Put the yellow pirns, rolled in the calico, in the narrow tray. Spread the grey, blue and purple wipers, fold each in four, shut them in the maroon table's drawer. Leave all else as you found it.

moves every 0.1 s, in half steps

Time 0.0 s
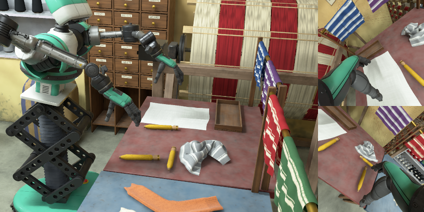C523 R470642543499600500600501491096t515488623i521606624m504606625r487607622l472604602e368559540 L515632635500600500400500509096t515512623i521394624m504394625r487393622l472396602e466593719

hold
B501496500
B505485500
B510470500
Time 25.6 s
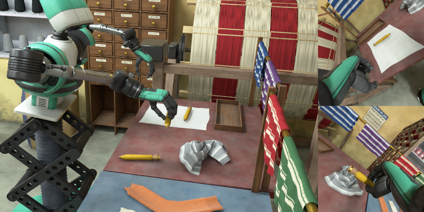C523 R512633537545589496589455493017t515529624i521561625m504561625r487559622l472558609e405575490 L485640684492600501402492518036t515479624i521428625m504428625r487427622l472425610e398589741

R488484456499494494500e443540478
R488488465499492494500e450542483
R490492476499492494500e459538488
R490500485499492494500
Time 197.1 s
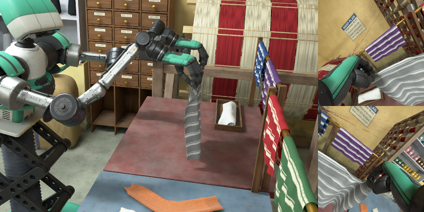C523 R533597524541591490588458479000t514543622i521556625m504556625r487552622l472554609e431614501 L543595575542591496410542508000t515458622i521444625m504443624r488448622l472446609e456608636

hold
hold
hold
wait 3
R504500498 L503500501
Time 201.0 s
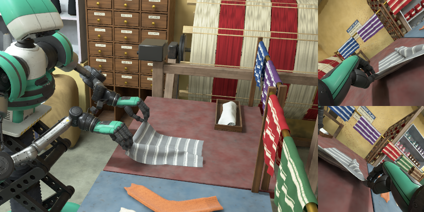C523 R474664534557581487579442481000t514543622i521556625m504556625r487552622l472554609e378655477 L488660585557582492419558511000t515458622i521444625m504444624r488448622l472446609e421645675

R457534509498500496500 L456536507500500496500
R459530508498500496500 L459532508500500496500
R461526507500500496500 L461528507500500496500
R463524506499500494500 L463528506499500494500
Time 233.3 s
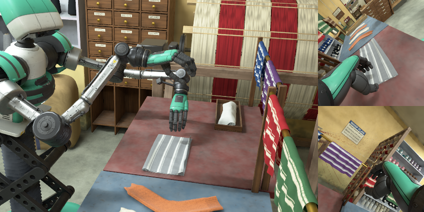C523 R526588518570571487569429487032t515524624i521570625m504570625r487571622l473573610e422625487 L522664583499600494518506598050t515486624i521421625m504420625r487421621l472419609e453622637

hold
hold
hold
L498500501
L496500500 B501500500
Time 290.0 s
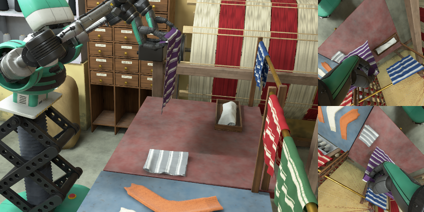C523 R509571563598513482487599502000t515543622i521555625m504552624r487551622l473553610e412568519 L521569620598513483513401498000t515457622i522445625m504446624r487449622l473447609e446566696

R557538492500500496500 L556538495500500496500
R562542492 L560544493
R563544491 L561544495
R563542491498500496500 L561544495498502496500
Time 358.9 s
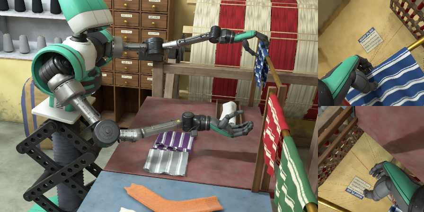C523 R586637544576436486563577488049t515515624i521579625m504579625r487580622l472581609e456649530 L619590630573567486434574512039t515480625i521426626m504426625r488426621l472424609e499604682

L493498470
L493498465e505496484
L491498457e502496483
L490498456e505498479
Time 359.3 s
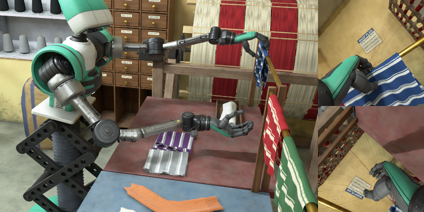C523 R586637544576436486563577488049t515515624i521579625m504579625r487580622l472581609e456649530 L618590622573567486434574512039t515480625i521426626m504426625r488426621l472424609e500603678

L489498449e505500475
L489498445e505500470
L488498443e505498468
L487498441e504498464
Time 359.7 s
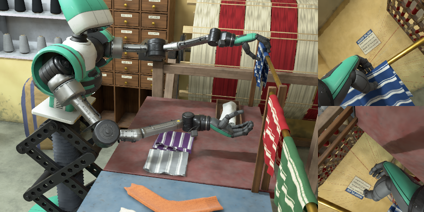C523 R586637544576436486563577488049t515515624i521579625m504579625r487580622l472581609e456650530 L615589611573567486434574512039t515480625i521426626m504426625r488426621l472424609e501603673

L487498441e503498462
L489498440e502496461
L489500440e502496461
L489500440e501496459
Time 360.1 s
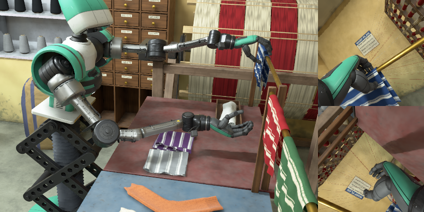C523 R586638544576436486563577488049t515515624i521579625m504579625r487580622l472581609e456650530 L613589599573567486434574512039t515480625i521426626m504426625r488426621l472424609e502602665

L488498443e499494460
L486496444
L488496448499500498500
R498500501 L490498451
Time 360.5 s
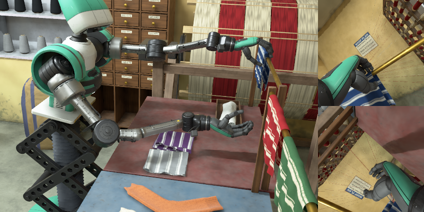C523 R586637544576436486563577488049t515515624i521579625m504579625r487580622l472581609e456649530 L611589588573567486434574512039t515480625i521426626m504426625r488426621l472424609e501601656

L491500457
L491500462
L492500468
L493498474
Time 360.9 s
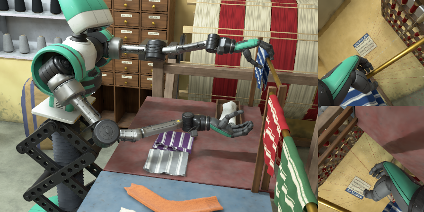C523 R586637544576436486563577488049t515515624i521579625m504579625r487580622l472581609e456649530 L609589581573567486434574512039t515480625i521426626m504426625r488426621l472424609e500600650

L495498482
L496498488
hold
hold
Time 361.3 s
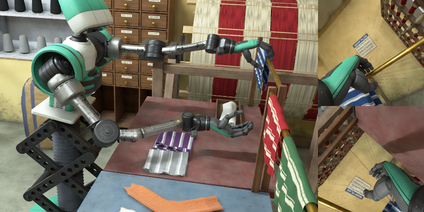C523 R586637544576436486563577488049t515515624i521579625m504579625r487580622l472581609e456649530 L609589578573567486434574512039t515480625i521426626m504426625r488426621l472424609e500600647

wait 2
L501498502
L502494504
L502488508
L503484514
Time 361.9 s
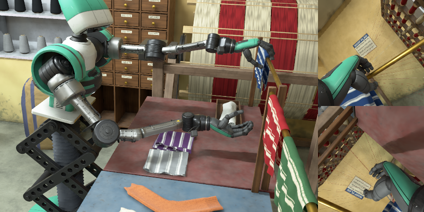C523 R586637544576436486563577488049t515515624i521579625m504579625r487580622l472581609e456649530 L609588579573567486434574512039t515480625i521426626m504426625r488426621l472424609e500599647

L505482531
L509482547
L513490566e508500553
L515496576
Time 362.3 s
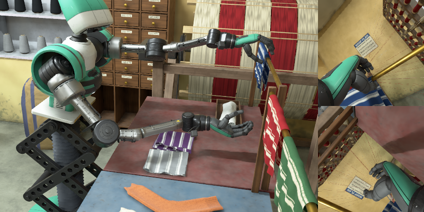C523 R586637544576436486563577488049t515515624i521579625m504579625r487580622l472581609e456649530 L611585588573567486434574512039t515480625i521426626m504426625r488426621l472424609e501599654

L517500582
L516500580
L515500578
L513500579
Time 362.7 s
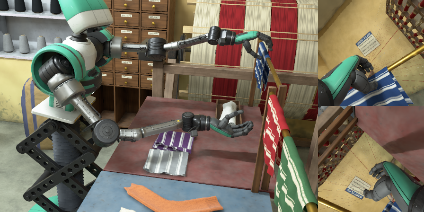C523 R586637544576436486563577488049t515515624i521579625m504579625r487580622l472581609e456649530 L614585604573567486434574512039t515480625i521426626m504426625r488426621l472424609e501601666

L515500583
L516500580
L511508567
L507512551e495502537
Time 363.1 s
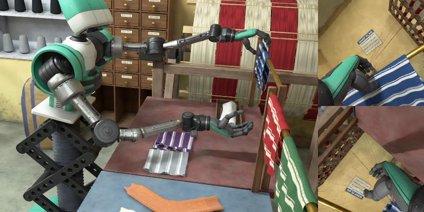C523 R586637544576436486563577488049t515515624i521579625m504579625r487580622l472581609e456649530 L617586620573567486434575512039t515480625i521426626m504426625r488426621l472424609e500602675

L503516530
L500514518
L498512505
L498510505
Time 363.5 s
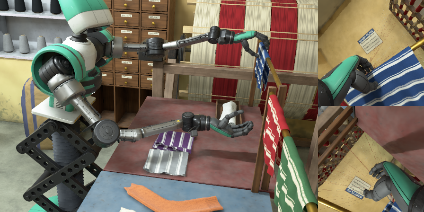C523 R586637544576436486563577488049t515515624i521579625m504579625r487580622l472581609e456649530 L618589624573567486434575512039t515480625i521426626m504426625r488426621l472424609e500604679

L498508505
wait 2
L500502500i500501500
Lm500501500
hold
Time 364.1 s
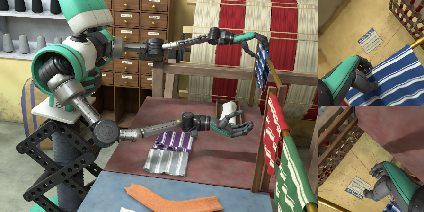C523 R586637544576436486563577488049t515515624i521579625m504579625r487580622l472581609e456649530 L617590625573567486434575512040t515480625i521425626m504426626r488426621l472424609e499604680

Li500502500
Lm501502500
L498502501i500503499
L496504497
L496504493m500503499
L496504484
L496502475i500505500r500501500
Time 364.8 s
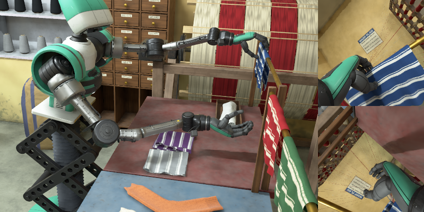C523 R586637544576436486563577488049t515515624i521579625m504579625r487580622l472581609e456649530 L617590624573566486435575512040t515480625i521425625m504425626r488425621l472424609e500605680

L493502465m500504499
L492502459i500505499m500505499
L491502457
L492504459i500505499
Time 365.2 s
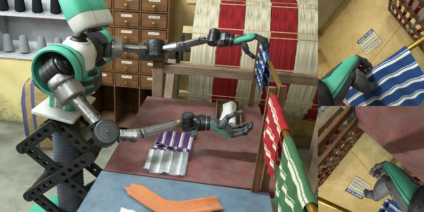C523 R586637544576436486563577488049t515515624i521579625m504579625r487580622l472581609e456649530 L616590617573567486434575512040t515480625i521426625m504425625r488426622l472424609e500605676

L491504462i499505499m500505499
L493504465i499506500
L495504473
Lm500505499
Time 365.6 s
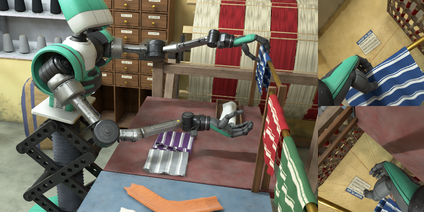C523 R586637544576436486563577488049t515515624i521579625m504579625r487580622l472581609e456649530 L615590611573566486435575511039t515480625i520426626m504426625r488426622l472424609e501605672

Li501506499
hold
Lm501505499
hold
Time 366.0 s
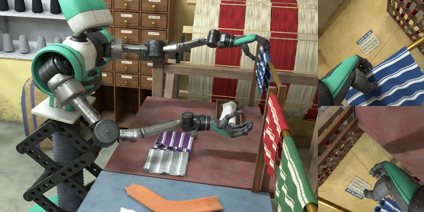C523 R586637544576436486563577488049t515515624i521579625m504579625r487580622l472581609e456649530 L615590610573566486435575511039t515480625i521426626m504426625r488426621l472424609e501605671

Li500506499
hold
Lm500506499
hold
Li500506499
Lm500505498
hold
Li500507499
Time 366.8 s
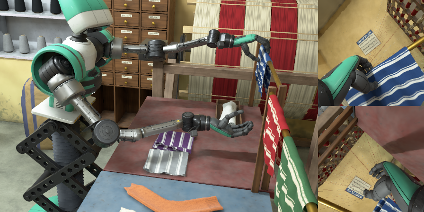C523 R586637544576436486563577488049t515515624i521579625m504579625r487580622l472581609e456649530 L615590610573566486435575512039t515480625i521427625m504427625r488426621l472424609e501605671

hold
hold
hold
Lm500505499
Li499506499
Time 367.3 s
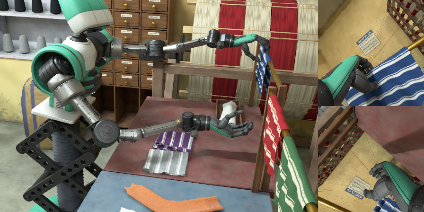C523 R586637544576436486563577488049t515515624i521579625m504579625r487580622l472581609e456649530 L615590610573566486435575511038t515480625i521427625m504427625r488426621l472424609e501605671

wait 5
Li500507499
hold
hold
hold
hold
Lm501505499
hold
hold
hold
hold
L497506495
L496504488
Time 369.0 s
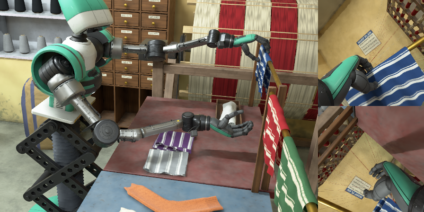C523 R586637544576436486563577488049t515515624i521579625m504579625r487580622l472581609e456649530 L615590610574566486435575511038t515480625i521427625m504427625r488426621l472424609e501605671

L495504478
L493506465
L491506457
L490506451m499504500
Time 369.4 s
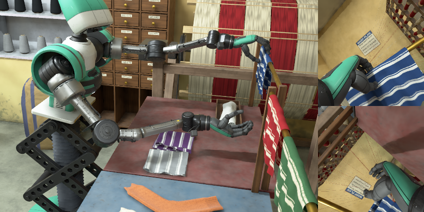C523 R586637544576436486563577488049t515515624i521579625m504579625r487580622l472581609e456649530 L613590604574566486435575511038t515480625i521427625m504427625r488426621l472424609e501605668

L490506447e503492467
L489506440e501490463
L489506438
L488506436m501504499
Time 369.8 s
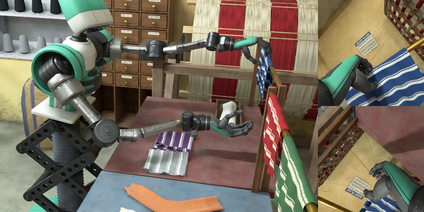C523 R586637544576436486563577488049t515515624i521579625m504579625r487580622l472581609e456649530 L611590593573566486435575511038t515480625i521427625m503427626r488426621l472424609e501603660

L488506436i501506499
L487504437
L487504441i501505498m501504498
L487504446
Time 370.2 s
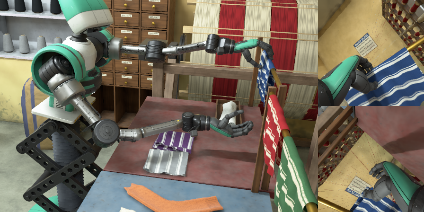C523 R586637544576436486563577488049t515515624i521579625m504579625r487580622l472581609e456649530 L609590581573567486434575511038t515480625i522427625m504427625r488426621l472424609e501601651

L491504453
L493504461i499505499
L494506472i499505500m500503499
L496506480i499504500
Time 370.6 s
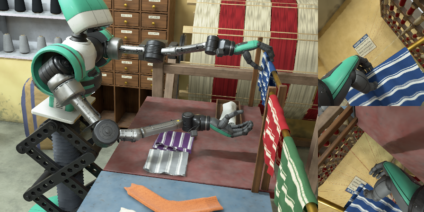C523 R586637544576436486563577488049t515515624i521579625m504579625r487580622l472581609e456649530 L608590575573567486434575512038t515480625i521427625m504427625r488426621l472424609e499600644

L496504488
L494504494i500505500m500503500
L493504499i500505500
L491504500i500505500m500503500
